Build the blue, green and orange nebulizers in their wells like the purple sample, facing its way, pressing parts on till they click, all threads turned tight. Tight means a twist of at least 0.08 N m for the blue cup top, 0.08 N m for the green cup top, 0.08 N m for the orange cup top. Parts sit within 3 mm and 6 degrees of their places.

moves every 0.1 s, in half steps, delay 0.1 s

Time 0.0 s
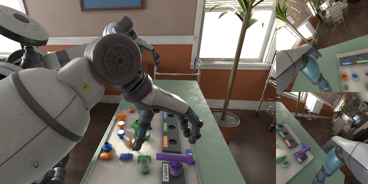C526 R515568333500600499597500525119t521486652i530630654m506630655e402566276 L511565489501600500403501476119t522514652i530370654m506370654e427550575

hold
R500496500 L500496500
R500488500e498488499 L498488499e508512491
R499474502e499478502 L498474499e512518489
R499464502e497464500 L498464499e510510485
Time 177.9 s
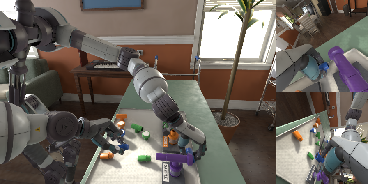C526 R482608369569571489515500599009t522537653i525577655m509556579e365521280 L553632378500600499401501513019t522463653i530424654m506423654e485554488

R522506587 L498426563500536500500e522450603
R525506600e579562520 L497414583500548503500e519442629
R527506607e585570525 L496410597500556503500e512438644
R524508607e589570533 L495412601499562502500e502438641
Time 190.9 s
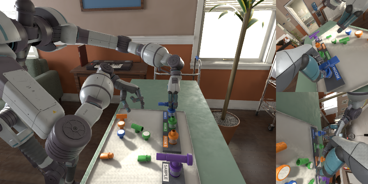C526 R494608438526570434594498534035t522520653i521596654m509555592e443583353 L548617460501600497513503599019t522463652i530424654m506423654e473545562

R495492522501500496500e394632576
R496496492497506497500e379622579
R492508462493512499500e366612579
R473524445486528501500e373592580
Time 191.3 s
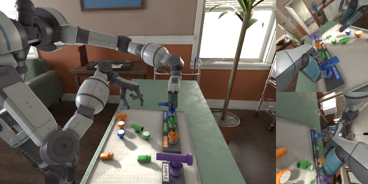C526 R493606440525571435595497532035t522520653i521596654m509555592e424608368 L548617461501600496513503599019t522463652i530424654m506423654e473545562

R447538444482546500500e392570585
R437544457482554500500e397556595
R439552464484552500500e392548598
R453546472486540501500e410534582
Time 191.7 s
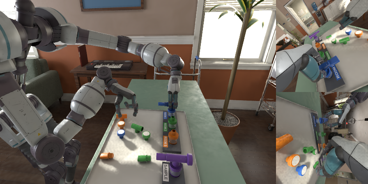C526 R482614429501565424600500501035t522520653i521596654m509555592e399624385 L548617460501600497513503599019t522463652i530424654m506423654e473545562

R467532481489526501500e440518555
R483516489494514501500e470508527
R495508496497506500500e488502511 Lt505474492
hold
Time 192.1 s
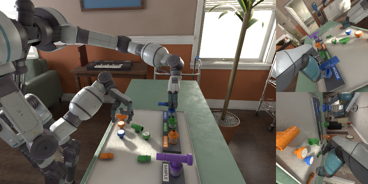C526 R475620426487561422599501484035t522520653i521596654m509555592e385629397 L548617461501600497513503599019t522463652i530424654m506423654e473545562

hold
hold
R502506501e492502507
R503512503e479506516
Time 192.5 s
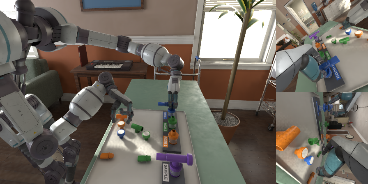C526 R475620426487561421599501484035t522520653i521596654m509555592e385629398 L548617461501600497513503599019t522463653i530424654m506423654e473545562

R501522498498498499500e463508524
R501530493e450510526
R499540486e445508523
R498544483e455506507
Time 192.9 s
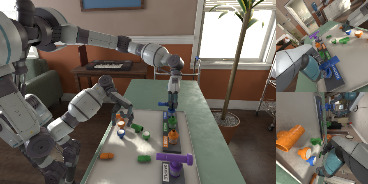C526 R475625425488560421599500485035t522520653i521596654m509555592e378630402 L548617461501600497513503599019t522463653i530424654m506424654e473545562

R497542485500500500500e471504492
R497536487
R499524492
R499516494
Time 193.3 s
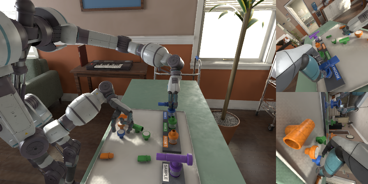C526 R475633422487560421599500484035t522520653i521596654m509555592e372631402 L548617461501600497513503599019t522463653i530424654m506424654e473545562

hold
R501502498
hold
hold
Rt499503500i500498500 Lt503476492i500516494m500508496
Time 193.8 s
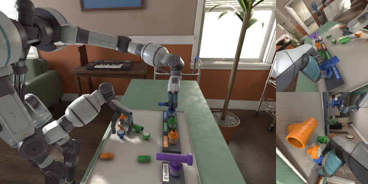C526 R475634421487560421599500484035t522520653i521596654m509555592e371631402 L548617461501600497513503599019t523463653i530424654m506424654e473545562

Rt499506500i500495500 Lt503478494i500515496m500508497
Rt500506500 Lt502480494i499513496m500507497
Ri500495500 Lt502482495i499513496
Rt500503500i500495500 Li499512496m501506497
Rt500503500i501495500 Lt502483495
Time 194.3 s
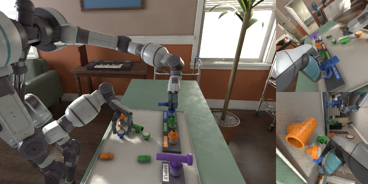C526 R475634421487560421599500485027t521526653i522591655m509555592e371631402 L548617461501600497513503599019t522463653i530424655m505423654e473545562

Rt500503500i501495500 Lt502484496m500506498
Rt500504500i501495500 Li500511496m500506498
Rt500502500i500498500
Rt501508498i501493498m500500498 Lt502484496
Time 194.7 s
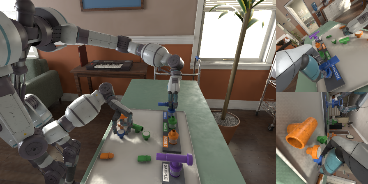C526 R475634421487560421599500485022t521528653i523587655m509555592e371631402 L548617460501600497513503599020t522463653i529424654m505423654e473545562

Rt501514497i502487497m500499496 Li500511497
Rt501516496i502485496
Rt501516497i502484497m500500496
R500492500m500500496 L500504500500504500500
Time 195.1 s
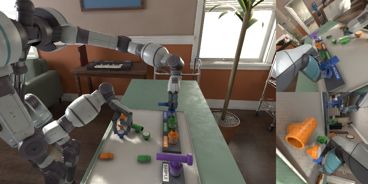C526 R475634421487560421599500485020t521530653i523585654m509554589e371631402 L548617460501600497513503599020t522463653i530423655m506423654e473545562

R503482500m500500496 L500504500500510500500
R513470500506496499500i502485496m500500496 L500504500500518500500
R528462500514492499500 L502504501499526502500
R552446499527486499500m500500496 L502506501499534502500
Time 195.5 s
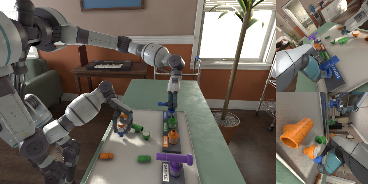C526 R476631422488561422599500486020t521529653i523585655m509554584e372631402 L548617460501600497519503598020t523463653i530423655m506424654e474545560

R574434498537480499500e552492506 L503506500500538500500e521498458
R595424497545474498500e578486493 L503506500500540500500t500485496m500505498
R605426498551472500500m500501498e597478476 L503506500502542501500
R608438500554470503500e600474478 L500506500502542501500
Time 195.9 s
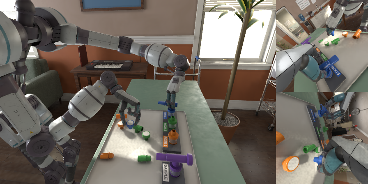C526 R490619422498578438600502499020t521529653i523585654m509554580e383629403 L548617461500600496543504590019t524463653i530423655m506424654e478545553

R610456504557470505500e600470460 L501506498500542500500
R609478509556470510500e600464431 L500506500500536500500
R612490508555470511500e598454407 L503504500502530501500
R612498508555470514500e594446404 L503504500502522501500
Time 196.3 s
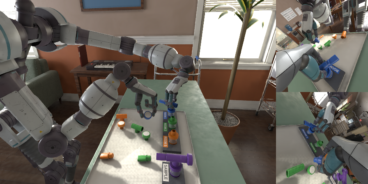C526 R513609425504596472598502521020t521529653i523585654m509555579e404623394 L548617461499600496567504574019t524463653i530423655m505424654e482545544

R611502510556470517500e593436408 L501506498500514500500t498485496
R612504511555472521500e594426416
R611506515554472523500e595416430 L500504500500502500500
R604514520548474523500e595412453
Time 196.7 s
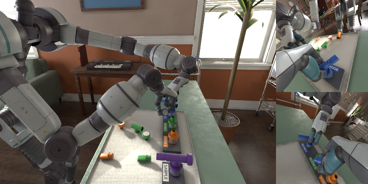C526 R535609429493599508591503542020t521529653i523585654m509555579e425609376 L548617461499600497574503567019t523463653i530423655m505424654e484544540

R598522525545476524500e592412479
R586528531538480523500t503517496m500501500e585420512
R572530535532484521500
R557532538527486517500
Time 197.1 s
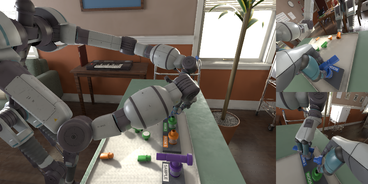C526 R554612436472589535581503559020t521529653i523585654m509555579e445591372 L548617461498600497574503567019t523463653i530423655m505424654e484544540

R537528537520488514500
R519520531511492509500
R502512523 L500504500
R493506515
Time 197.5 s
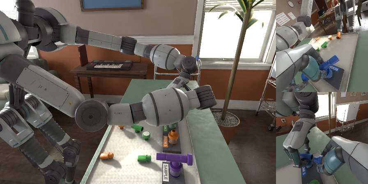C526 R562616444459580544575502566021t522530653i523585654m509556579e457580383 L548617461498600497575503567019t523463653i530423655m505423654e484544540

hold
hold
hold
hold
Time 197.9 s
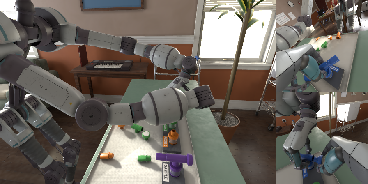C526 R561616446459580544575502566021t522530653i523585654m509556579e456581384 L548617461498600497575503567020t522463653i530423655m505423654e484544540

hold
R500502500502500501500
R502502504504498501500
R504500508506494499500
R502500507
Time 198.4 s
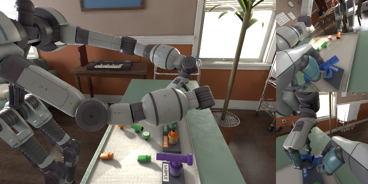C526 R561617446458579545575501567021t522530653i523585654m509556579e456581385 L548617461498600497575503567020t522463653i530423655m505423654e484544540

R499502504
R496502505
R495500506
R494500508 L501504498500502500500
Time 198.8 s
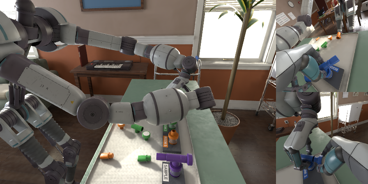C526 R561616447458578546573500568021t522530653i523585654m509556579e457580386 L548617461498600497575503567020t522463653i530423655m505423654e484544540

R492502507499502502500
R494500508 L501504498500502500500
R494500508500502500500
R494500508 L501504498500502500500
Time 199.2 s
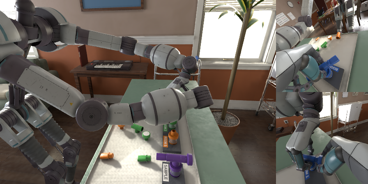C526 R560616449458578545574501567021t522530653i523585654m509556579e455582386 L548617461498600497575503566020t522463653i530423655m505423654e484544539

R495502506
R496502505
R496500505
Lt498486496
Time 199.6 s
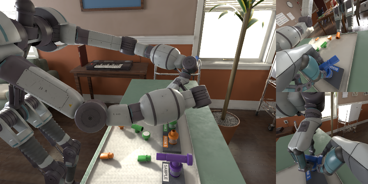C526 R559616450458579546574500567021t522530653i523585654m509556579e454584385 L548617461499600498576503565020t522463653i530423655m505423654e484544539

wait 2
Rt501508499i501492499 Lt499493498i500506498m500503499
Rt499500500i500499500 L501502498t501500500i500499500m500501500
Rt500499500i500501500 Lt500501500m500499500
R500502500 L502500501i500499500m500499500
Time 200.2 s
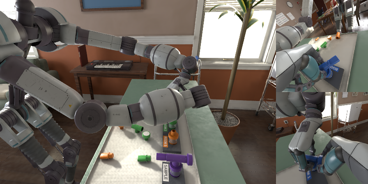C526 R558616450458579546574500567022t521529653i522586655m509556579e454584385 L548617461498600498576503565021t522464653i530423655m505423654e484544539

Rt501500500i500501500 Lt499500500i500499500m500499500
Rt501499500i500501500 Lt500501500i500499500m500499500
R501494498t500495500i499505500m500500501 Lt500505500i500495500m500494500
R503486497t500491500i499508500m500499506 Lt499510500i500489500m500489500
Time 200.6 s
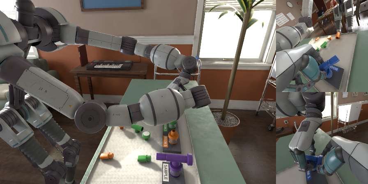C526 R558616450458579546574500567024t522528653i522588655m509556579e454584385 L548617461498600497576503565024t522465653i530421655m505421655e484544539

R508474493t500494500m500498509 L501494498t499507500i500491500m500491500
R513468487i500503500m500498509 L498486499500498500500t499503500i500496500m500496500
R523474478m499500507 L498470499500494500500t500499500
R532486470m499500505 L499460502500488500500
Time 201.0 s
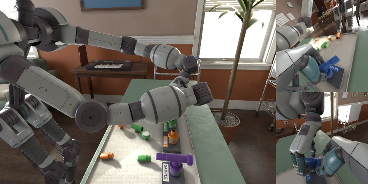C526 R560612449458578546574500567034t521521653i521595655m509554587e455582385 L548616461498600497575503566042t521473653i530411655m505411654e484543539

R541494453497498497500 L500460503500474500500
R541496433491494492500m500500502 L500472503500462500500
R528498415484490485500 L499484504499450502500e478490562
R507496405478484477500 L497488503499442502500e472492570
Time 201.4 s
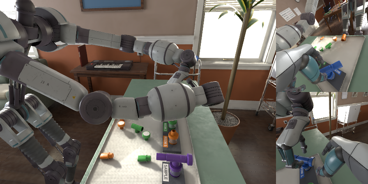C526 R567610439459580543573500569034t522520653i522595655m508554592e462572384 L548608461499600498563502578040t522472653i530412655m505412654e482541547

R478498400473480470500 L497490503500438500500e466496573
R456496405469478465500 L496492502498438499500e463498571
R435498411471476463500 L496492502498438499500e463492568
R426496419472476462500 L496490502497438500500e464486563
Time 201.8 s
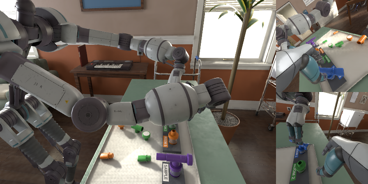C526 R565610418473594522563500578034t522520653i522595655m508554593e457575370 L548606462500600498525502597040t522472653i530412655m505412654e476540561

R418502423475476461500 L496492505497438500500e468482559
R416504426475476461500 L497492503498436499500e470476553
R409506431477476461500 L497492503498436499500e475472544
R400510439480476458500 L497490500498438499500
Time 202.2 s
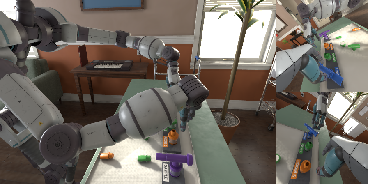C526 R550610401500600500549500587034t522520653i522595655m508554593e438587349 L547604462500600497480503598040t522472653i530412655m505412654e470536572

R384522447481474456500 L497492503498444499500
R373528456483474458500 L497496500498452499500
R374530462487476459500 L499502502500464497500
R377530467489478460500 L500506500501478498500
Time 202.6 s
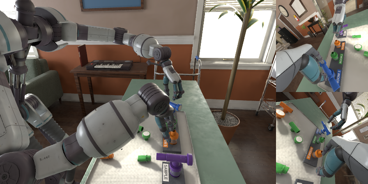C526 R529613389532594488533501595034t522520653i522595655m508554593e409596330 L547603463501600497443503582040t522472653i530412655m505412654e466531578

R389530472492480462500 L500508500500488500500
R402526477494484467500 L500504500
R430520484495488478500
R457512493497492487500
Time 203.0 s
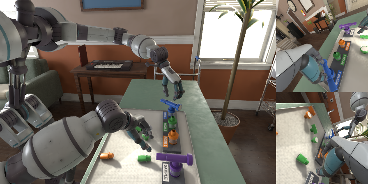C526 R507618383558581489519500598034t522520653i522595655m508554593e376597316 L547603463502600497434504575040t522472653i530412655m505412654e466532578

R483506499
hold
hold
hold
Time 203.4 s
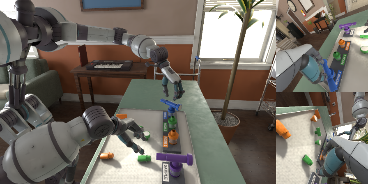C526 R501619383563577490515501599034t522520653i522595655m508554593e368595313 L547604463502600497435504575040t522472653i530412655m505412654e466532578

R498500499
Lt500506501i500492500m501497500
Lt499527502i500469497m500480500
Lt499551493i499452489m500460494
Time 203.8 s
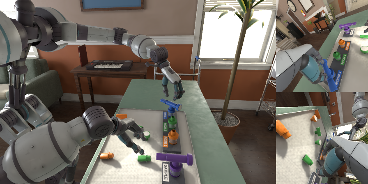C526 R501619382563577490515501599034t522520653i522595655m508554593e368595313 L547604463502600497435504576042t521473653i530410655m505411654e466532578

Lt498558481i499447481m500444484
Lt498544478i500459479m500454481
Lt499524482i500476485
Lt502509491m500485490
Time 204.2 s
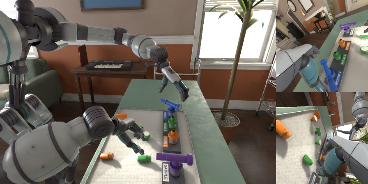C526 R501619382563577490515501599034t522520653i522595655m508554593e368595313 L547604463502600497435504576119t520535640i530351638m505355641e466532578

Lt502503496
hold
Rt500501500i500499500 Lt501499500i500501501m500500501
Rt500505500i500495500 L500504500t501495503i500504504m500505505
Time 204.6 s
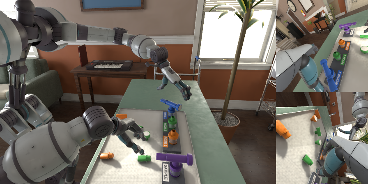C526 R501619382563577490515501599034t522520653i522595655m508554593e368595313 L547604463502600497435504576119t521544630i530341630m505340632e466532578

L498512499t500493507i500508507m500509508
Rt500505500i500496500 L498524499t500494507i500507507m500505505e503504497
Rt500502500i500497500 L498536499t500496505m500505504e504508495
Rt500499500i500499500 L500544500t500496504i500504504m500503503
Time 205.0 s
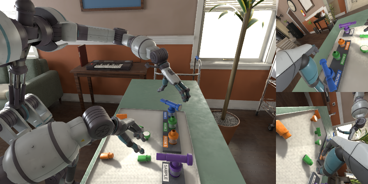C526 R501619383563577490515501599027t522525653i522591655m508554593e368595313 L547606462502600497435504576119t521538637i530347637m505347639e466532578

Rt499500500i500498500 L500544500500498500500t500498500i500501500m500501500
Rt500501500i500499500 L500534500t500502498i500501500m500500501
Rt500502500 L500522500t500499501i500501501m500501501
L500512500t500498501i500502502m500501501
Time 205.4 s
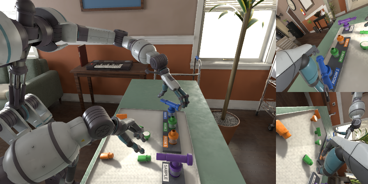C526 R501619382563577490515501599026t521525653i522589655m508554593e368596313 L547615462502600497434504575119t521535638i530350639m505349640e466536577

R500500500 Lt500493504i500506503m500504501
Lt500500501i500500501m500501500
Lt500501499i500501500
Lt500505497i500498499
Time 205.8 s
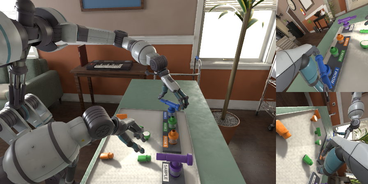C526 R501619382563577490515501599025t522527653i522589655m508554593e368596313 L547616462502600497434504575119t521531641i529354642m505352642e466537577

L500498500t500499500i500503502m500503503
Lt500495503i500506505m500506506
L500498500501500498500t500490506i500509507m500509507
L500500500t500491505i500510507m500511507
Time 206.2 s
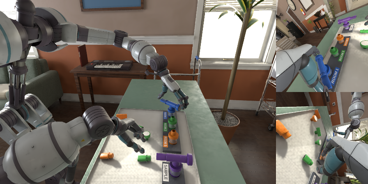C526 R501619383563577490515501599025t522527653i522589655m508554593e368596313 L547616462502600497434504575119t522532641i529355643m505354644e466537577

Lt500493504i500511507m500511507
Lt500495503i500511506m500511505
Lt500501500i501501500m500511503
Lt500495501i500509503m500501500
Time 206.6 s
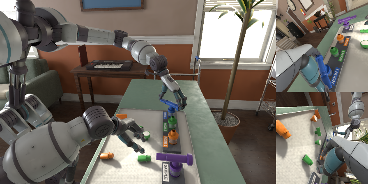C526 R501619382563577490515501599025t522527653i522589655m508554593e368596313 L547615462503600497434504575119t521524647i530364651m506367653e466537577

Lt500478505i500518504m500504499
Lt501463507i499526505m500510500
Lt501462506i499529505m500514501
Lt500464506i499530507m500517503
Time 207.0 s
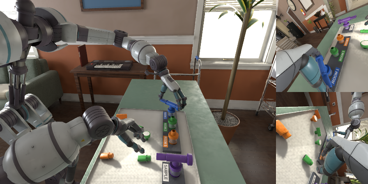C526 R501619383563577490515501599025t522527653i522589655m508554593e368596313 L547615462503600497434504575119t522518648i530369652m506369653e466537577

Lt500465504i499529506m501517502
Li499529506
Lt500464504m501514501
hold
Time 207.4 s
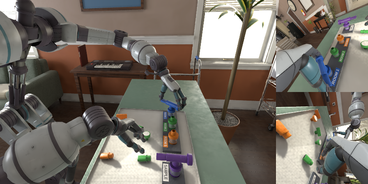C526 R501619382563577490515501599025t522527653i522589655m508554593e368596313 L547615462504600497434505575119t522516649i530370653m505372654e466537577

L500506503
hold
Lm501515501
hold
L499506502503498503500
L500506500502494501500
L500506500502488501500t499465503
